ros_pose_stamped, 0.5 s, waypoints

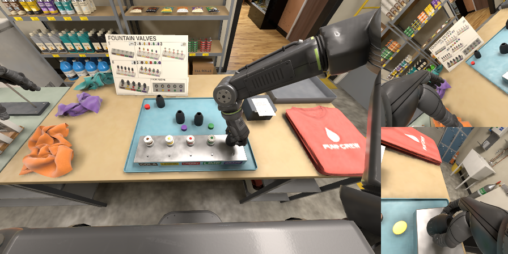R 403 -172 90, 13 11 -99, -71 -68 -17, 38, tips 13 14 105, 20 65 105, 5 65 105, -9 36 47, -18 35 43. L 382 402 307, 0 0 -100, -100 0 0, 81, tips 13 10 103, 18 -89 104, 3 -89 105, -11 -90 102, -24 -88 86. Base. Head -1 53. Camera 127 0 527, 60 -2 -80, -2 -100 0
right_pose: {position: {x: 0.4031, y: -0.1717, z: 0.0898}, orientation: {x: -0.916, y: 0.393, z: -0.040, w: 0.075}}
right_gripper: {position: 0.0378}
right_thumb: {thumb_x: 0.0127, thumb_y: 0.0143, thumb_z: 0.1045}
right_index: {index_x: 0.0204, index_y: 0.0647, index_z: 0.1053}
right_middle: {middle_x: 0.0052, middle_y: 0.0647, middle_z: 0.1052}
right_ring: {ring_x: -0.0086, ring_y: 0.0363, ring_z: 0.0469}
right_little: {little_x: -0.0183, little_y: 0.0350, little_z: 0.0427}
left_pose: {position: {x: 0.3819, y: 0.4022, z: 0.3074}, orientation: {x: 0.707, y: -0.707, z: 0.001, w: 0.002}}
left_gripper: {position: 0.0806}
left_thumb: {thumb_x: 0.0126, thumb_y: 0.0103, thumb_z: 0.1033}
left_index: {index_x: 0.0178, index_y: -0.0890, index_z: 0.1043}
left_middle: {middle_x: 0.0034, middle_y: -0.0895, middle_z: 0.1053}
left_ring: {ring_x: -0.0106, ring_y: -0.0901, ring_z: 0.1021}
left_little: {little_x: -0.0237, little_y: -0.0879, little_z: 0.0858}
base: {forward: 0.0000, left: 0.0000, turn_left: 0.000}
head: {pan: -0.024, tilt: 0.924}

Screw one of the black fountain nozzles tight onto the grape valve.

right_pose: {position: {x: 0.4031, y: -0.1709, z: 0.0871}, orientation: {x: -0.693, y: 0.716, z: -0.067, w: 0.052}}
right_gripper: {position: 0.0229}
right_thumb: {thumb_x: 0.0134, thumb_y: 0.0269, thumb_z: 0.1024}
right_index: {index_x: 0.0195, index_y: 0.0577, index_z: 0.1043}
right_middle: {middle_x: 0.0051, middle_y: 0.0597, middle_z: 0.1043}
right_ring: {ring_x: -0.0089, ring_y: 0.0358, ring_z: 0.0466}
right_little: {little_x: -0.0179, little_y: 0.0350, little_z: 0.0426}
left_pose: {position: {x: 0.3818, y: 0.4023, z: 0.3074}, orientation: {x: 0.707, y: -0.707, z: 0.001, w: 0.002}}
base: {forward: 0.0000, left: 0.0001, turn_left: 0.000}
